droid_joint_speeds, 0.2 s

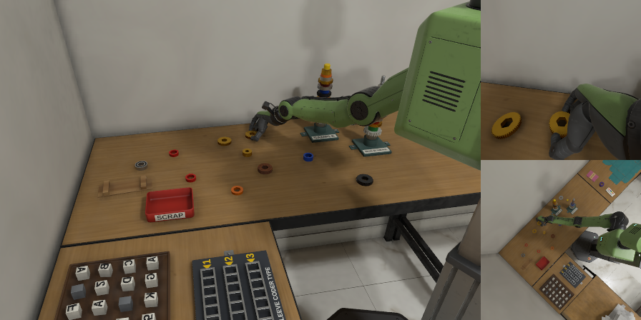R joints 41 -4 34 -27 44, 735 -82 4, 30 48 -83, 85 -52 0, 29, tips 17 16 113, 16 76 114, 6 44 68, -10 41 60. Torso joints 708. Base. Camera -195 674 704, 66 -50 -56, -62 -79 -2

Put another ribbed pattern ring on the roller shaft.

[-0.04, 0.00, 0.14, -0.10, 0.00, 0.86, -0.002, -0.002, -0.005, 0.003, 0.003, -0.006, 0.000, 0.000, -0.005, 0.000, 0.005, -0.008, 0.000, 0.000, 0.000, 0.00]
